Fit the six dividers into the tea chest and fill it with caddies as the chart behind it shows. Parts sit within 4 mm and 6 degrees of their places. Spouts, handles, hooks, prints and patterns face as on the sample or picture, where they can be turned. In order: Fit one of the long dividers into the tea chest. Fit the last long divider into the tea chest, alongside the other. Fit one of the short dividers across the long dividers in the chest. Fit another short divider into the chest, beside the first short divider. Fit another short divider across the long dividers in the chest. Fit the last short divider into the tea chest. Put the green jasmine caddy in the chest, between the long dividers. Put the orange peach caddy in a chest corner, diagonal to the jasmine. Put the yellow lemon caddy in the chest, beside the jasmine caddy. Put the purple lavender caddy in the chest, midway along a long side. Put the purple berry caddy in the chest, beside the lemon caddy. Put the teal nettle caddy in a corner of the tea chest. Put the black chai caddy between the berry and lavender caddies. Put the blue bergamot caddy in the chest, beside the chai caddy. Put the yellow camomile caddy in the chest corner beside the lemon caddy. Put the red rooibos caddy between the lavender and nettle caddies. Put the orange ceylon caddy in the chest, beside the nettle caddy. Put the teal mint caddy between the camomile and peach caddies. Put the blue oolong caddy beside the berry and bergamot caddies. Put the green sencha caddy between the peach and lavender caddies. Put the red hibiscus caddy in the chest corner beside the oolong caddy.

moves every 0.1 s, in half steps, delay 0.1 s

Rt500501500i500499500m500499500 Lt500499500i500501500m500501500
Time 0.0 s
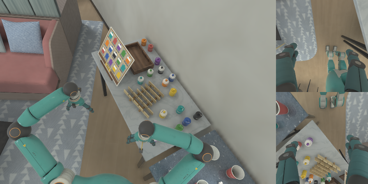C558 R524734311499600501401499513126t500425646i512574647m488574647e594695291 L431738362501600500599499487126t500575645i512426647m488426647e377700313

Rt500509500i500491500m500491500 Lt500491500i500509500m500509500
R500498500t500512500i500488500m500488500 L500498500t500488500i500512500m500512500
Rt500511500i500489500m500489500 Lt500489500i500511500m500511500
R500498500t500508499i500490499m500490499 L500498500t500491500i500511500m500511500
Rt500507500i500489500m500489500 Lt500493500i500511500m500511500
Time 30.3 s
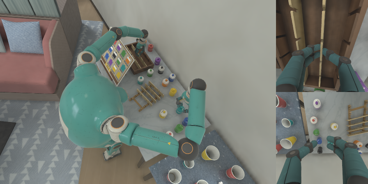C558 R585714360500600500452500588025t500479645i512520647m488520647e566672289 L528784530493600495588508547000t500508645i512490646m488490646e477698492

Lt500503500i500497500m500497500
Lt500504500i500496500m500496500
Lt500511500i500491500m500492500
Lt500509500i500494500m500494500
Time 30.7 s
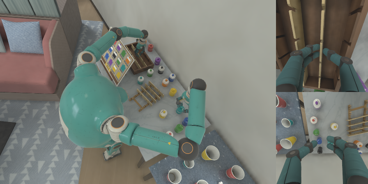C558 R585714360500600500452500588025t500479645i512520647m488520647e566672289 L528785530493600495588509547008t500511645i512487646m488487647e477698492

hold
hold
L500476500
L502452496
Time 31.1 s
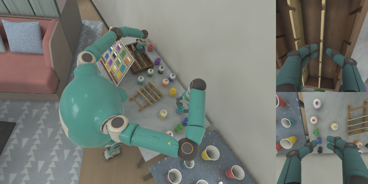C558 R585714360500600500452500588025t500479645i512520647m488520647e566672289 L528784530493600495588509547021t500519645i512482646m488482647e477698492

L508434481
L513434459500498500500
L527442428500496500500e493434496
L539458403500494500500e507440488
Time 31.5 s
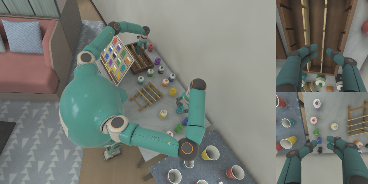C558 R585714360500600500452500588025t500479645i512520647m488520647e566672289 L530771524493600496587508548021t500519645i512482646m488482647e473688493

L544474390500494500500e516452484
L544482385500492500500
L545488383500492500500
L547490384500492500500
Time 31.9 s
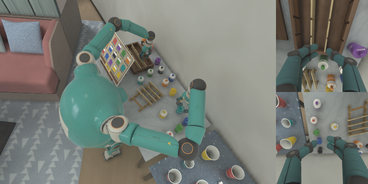C558 R585714360500600500452500588025t500479645i512520647m488520647e566672289 L540765501493600496585508552021t500519645i512482646m488482647e476677490

L545496383500492500500
L547498384500490500500
L547500384500490500500e550486454
L544504385501492498500e554490450
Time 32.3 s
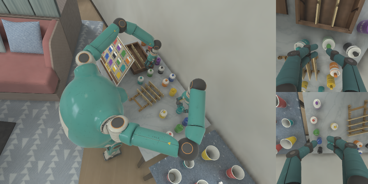C558 R585714360500600500452500588025t500479645i512520647m488520647e566672289 L550764476494600496581508558021t500519645i512482646m488482647e485673483

L546510386499492497500e555498445
L545518388498492499500
L543528396500492500500
L536542408500494500500
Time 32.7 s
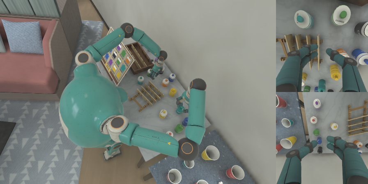C558 R585714360500600500452500588025t500479645i512520647m488520647e566672289 L559767451495600496578507562021t500519645i512482646m488482647e497673471

L525542436
L514536466501498498500
L505522487
hold
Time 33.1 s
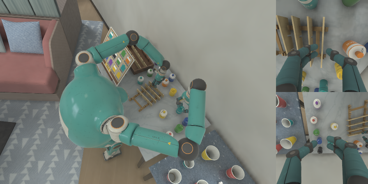C558 R585714360500600500452500588025t500479645i512520647m488520647e566672289 L564775439495600496576507565021t500519645i512482646m488482647e505679462

hold
hold
L499512502
L499524502
L499530502
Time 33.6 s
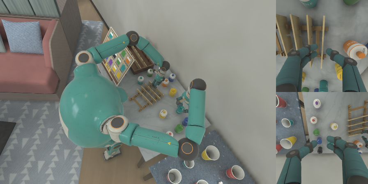C558 R585714360500600500452500588025t500479645i512520647m488520647e566672289 L564776439495600496576506565021t500519645i512482646m488482647e506680461

L501528503t500496500i500504500m500504500
L499528502t500495500m500505500
L498524499i500504500
L500516500t500495500i500505500m500505500
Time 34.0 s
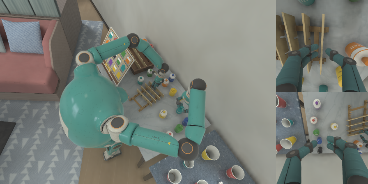C558 R585714360500600500452500588025t500479645i512520647m488520647e566672289 L564783440495600496576507565016t500517645i512484646m488484647e507684461

L500510500t500495500m500505500
Lt500495500i500505500m500505500
Lt500495500i500505500m500505500
Lt500495500i500505500m500505500
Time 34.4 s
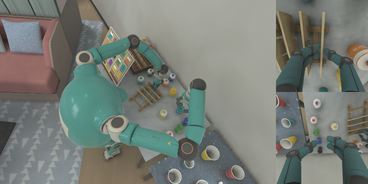C558 R585714360500600500452500588025t500479645i512520647m488520647e566672289 L564785440495600496576506565005t500511645i512488646m488489647e507686461

Lt500501500i500505500m500501500
Lt500491496i500506497m500507497
Lt500482490i500513493m500514493
L502496501t500474485i500517490m500519490
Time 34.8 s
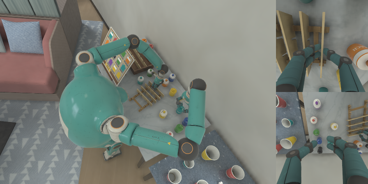C558 R585714360500600500452500588025t500479645i512520647m488520647e566672289 L564785440495600496576506565002t500510646i512492647m488491647e507686461

L502478501t500476486i500517491
L499454502i500518491
L496430507m500519490
L490418518498498499500
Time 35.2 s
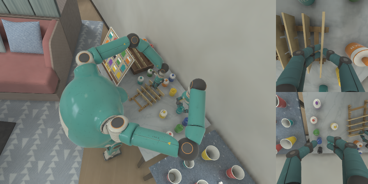C558 R585714360500600500452500588025t500479645i512520647m488520647e566672289 L564781440495600496576506565000t500508645i512492646m488492646e506683461

L479432543497492501500
L466456568499484502500
L451478590500476500500e446468553
L446490603499468497500e438474560
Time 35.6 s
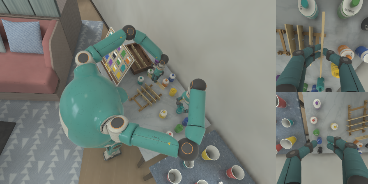C558 R585714360500600500452500588025t500479645i512520647m488520647e566672289 L559767448495600495572507569000t500508645i512492646m488492646e499673469

L443496610498460499500e434484560
L441500609498454499500
L443496610499452497500
L442502607498452499500
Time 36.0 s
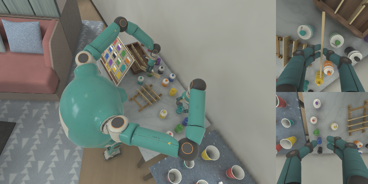C558 R585714360500600500452500588025t500479645i512520647m488520647e566672289 L549765468498600494554507584000t500508645i512492646m488492646e484668481

L443502610498452499500e429514548
L444502611501452498500e430516541
L443504610501452498500e430522537
L445500609502452496500e435520531
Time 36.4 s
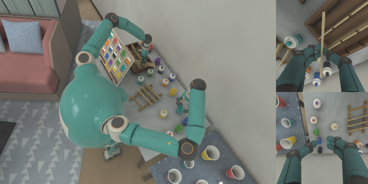C558 R585714360500600500452500588025t500479645i512520647m488520647e566672289 L535766495502600492517507598000t500508645i512492646m488492646e469670491

L443504610501452498500e446518523
L444504608501454498500e456516517
L445502609502456496500e463516514
L445506606501458498500e474520511
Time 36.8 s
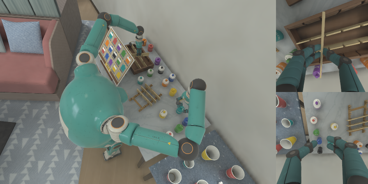C558 R585714360500600500452500588025t500479645i512520647m488520647e566672289 L523766519507600494481507598000t500508645i512492646m488492646e457674496

L447506601501466498500e484524509
L453506591503474499500e492526507
L466508566503484499500e500524504
L480514541
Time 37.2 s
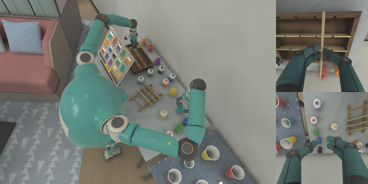C558 R585714360500600500452500588025t500479645i512520647m488520647e566672289 L512767541509600497457507590000t500508645i512492646m488492646e453679499

L490516518500498500500
L497512505
L500508500
L500506500
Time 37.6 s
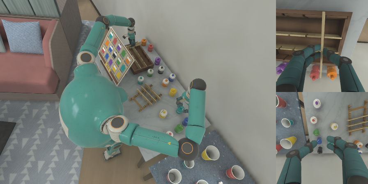C558 R585714360500600500452500588025t500479645i512520647m488520647e566672289 L509770546510599497454507588000t500508645i512492646m488492646e454683499

hold
hold
hold
L500506500
L498512499498502499500
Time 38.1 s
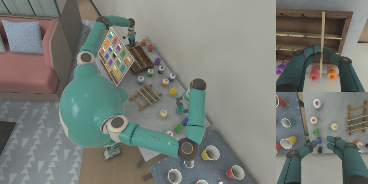C558 R585714360500600500452500588025t500479645i512520647m488520647e566672289 L509771546510599497454507588000t500508645i512492646m488492646e454684499

L498516499
L500514500
L498512499
L495508497
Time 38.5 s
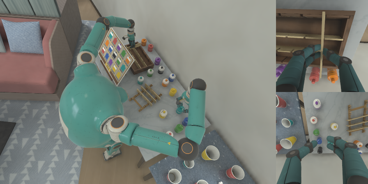C558 R585714360500600500452500588025t500479645i512520647m488520647e566672289 L509773546510599497455508589000t500508645i512492646m488492646e455686499

L496508498498500504500
L500512500496500507500
L504520502495500509500
L504526502496500507500
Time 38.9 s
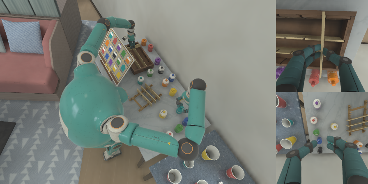C558 R585714360500600500452500588025t500479645i512520647m488520647e566672289 L509775546508600495454508589000t500508645i512492646m488492646e456687499

L504530502497500505500
L502532501
L502530501
L502528501t500483491i500514494m500514494
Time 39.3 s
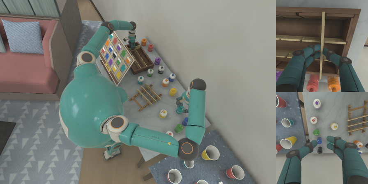C558 R585714359500600500452500588025t500479645i512520647m488520647e566672289 L509780546504600493454508588000t500508645i512492646m488492646e461693498

L503530499t500494498i500505498m500505498
L503530499t500502501i500499500m500500501
Lt500503500i500498500m500498500
Lt500503500i500497500m500497500
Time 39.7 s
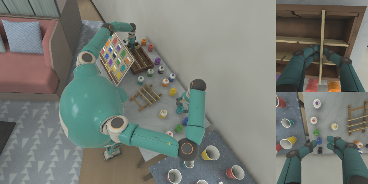C558 R585715360500600500452500588025t500479645i512520647m488520647e566672289 L509784546504600493454508588001t500509645i512491646m488491646e462696498

Lt500504500i500496500m500496500
Lt500509500i500493500m500492500
Lt500507500i500493500
hold
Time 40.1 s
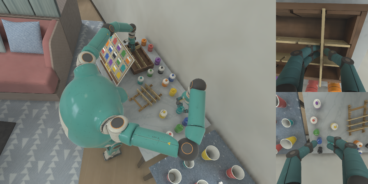C558 R585714359500600500452500588025t500479645i512520647m488520647e566672289 L509785546504600493454508588008t500513645i512488646m488488646e462696498

hold
L500494500
L502488501t500501500
L504478502
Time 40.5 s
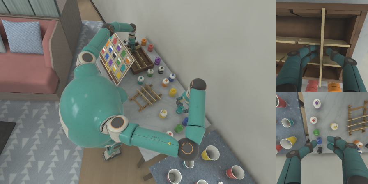C558 R585714360500600500452500588025t500479645i512520647m488520647e566672289 L509784546504600493454508588020t500519645i512482646m488482646e462696498

L505470503t500497500i500503500m500504500
L511466506505500498500i500504500m500505500
L519466510509500496500t500496500
L528470515515500494500t500496500i500504500m500505500
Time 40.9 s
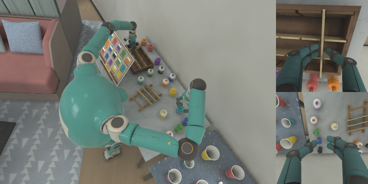C558 R585714360500600500452500588025t500479645i512520647m488520647e566672289 L510779547504600494454508588018t500518645i512483646m488483647e462692498

L534474516517500493500t500496500i500504500m500505500
L533486518512500495500t500496500i500504500m500505500
L530496516t500496500i500504500m500505500
L523504512t500496500i500504500m500505500
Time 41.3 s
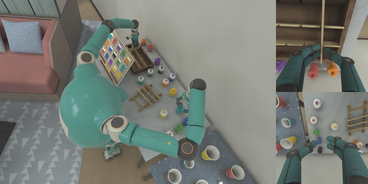C558 R585714360500600500452500588025t500479645i512520647m488520647e566672289 L517773551509599505454500589007t500513645i512488646m488490647e463689497

L516502509t500496500i500504500m500505500
Lt500496500i500504500
Lt500496500i500504500
Lt500499499i500501499m500502499
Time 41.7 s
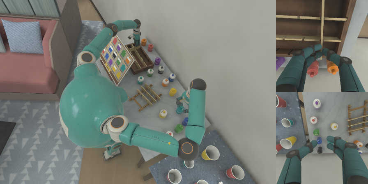C558 R585714360500600500452500588025t500479645i512520647m488520647e566672289 L521773552509599505454500589000t500508645i512492646m488495647e469694495

L500500500t500492496i500507497m500508496
Lt500483491i500513494m500515493
L500504500t500478487i500517491m500519490
L500508500t500485492i500511495m500513494
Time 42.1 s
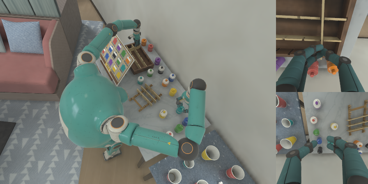C558 R585714360500600500452500588025t500479645i512520647m488520647e566672289 L521773552509599505454500589000t500504643i512497645m488498645e468694496

L501512498t500492496i500505498m500507497
L501512498t500499499i500500501m500502499
L498512499t500503501i500497501m500499500
L498516499m500499500
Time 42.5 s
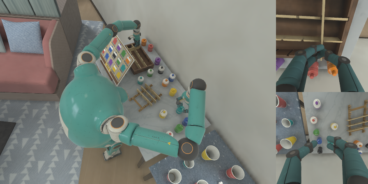C558 R585714360500600500452500588025t500479645i512520647m488520647e566672289 L521775552509599505454500589000t500504643i512497645m488498646e469695495

L499520497
L500518500
L500516500
L500512500i500499501
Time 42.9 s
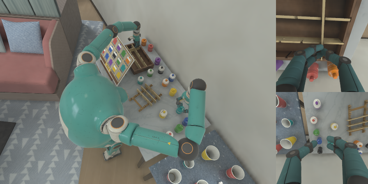C558 R585714360500600500452500588025t500479645i512520647m488520647e566672289 L521777552509599505454500589000t500505644i512496645m488497646e469697495

L500516500
L500516500
L500512500
hold
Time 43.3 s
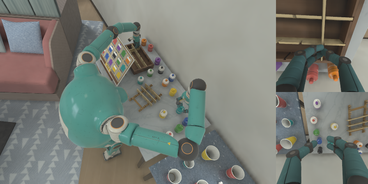C558 R585714359500600500452500588025t500479645i512520647m488520647e566672289 L521780552509599505454500589000t500506644i512497644m488497646e470698495

hold
L500492496
L504478484
L513474455500506500500m500501500
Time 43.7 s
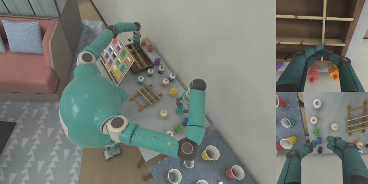C558 R585715360500600500452500588025t500479645i512520647m488520647e566672289 L521779551509600505454500589000t500506644i512496645m488497646e469697495

L523478419498514499500e478426504
L529486393498522499500t500503500i500497500m500497500
L533492381497530501500t500510501i500491501m500489501
L536494379496538503500t500514501i500487501m500485501
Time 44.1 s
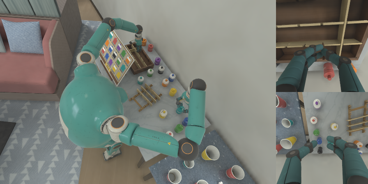C558 R585714359500600500452500588025t500479645i512520647m488520647e566672289 L526775533509599503465500594000t500507644i512494646m488496646e465683496

L535496378495544504500t500511501m500487501
L535496378495546504500m500492500
L535494378495546504500
L536494379495548504500i500498500
